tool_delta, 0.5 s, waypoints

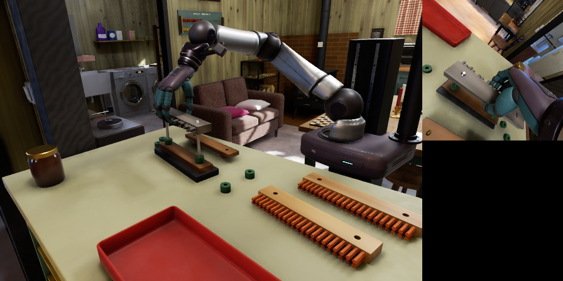R -98 195 715, 0 100 0, -74 0 -68, 47, tips 16 16 124, 21 78 125, 4 77 125, -13 75 122, -28 85 109. Base. Camera 1294, -1 35 94, 100 4 0

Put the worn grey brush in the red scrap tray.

R500500467500500500485t501528493i500485497m500492498r500497499l500500500 B500500500
